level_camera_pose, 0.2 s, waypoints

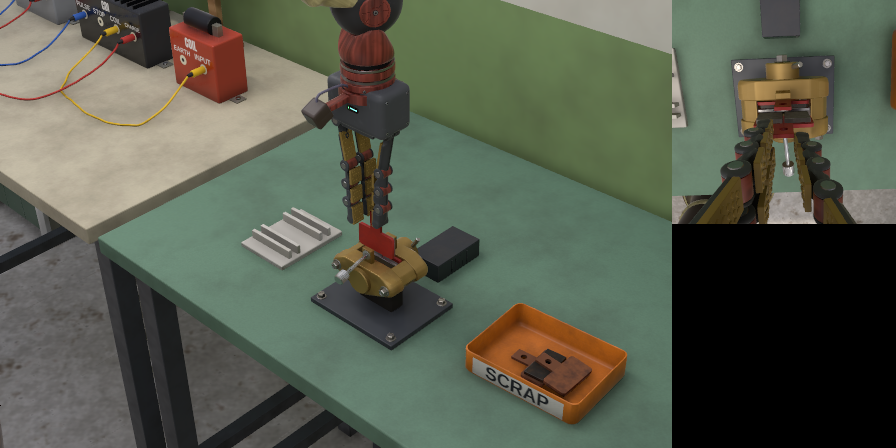R 12 741 1129, -1 100 0, 70 1 -72, 17. Camera 1752, -2 56 83, 100 4 0
R503685532499600500570501428017

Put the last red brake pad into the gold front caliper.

R503686532499600500570501428000
